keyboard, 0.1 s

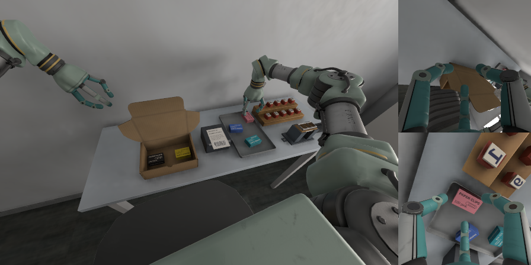R 286 475 602, 7 100 5, 28 3 -96, 73, tips 0 -45 147, 39 22 147, -38 22 146. L -366 307 439, 42 89 16, 17 -25 95, 50, tips 0 33 147, 29 -16 147, -28 -16 147. Base. Head -20 48. Camera 545, 0 75 67, 100 0 0

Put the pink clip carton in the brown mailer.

R> f6 x4 thumb 0 5 0 index -3 -2 0 middle 4 -2 0
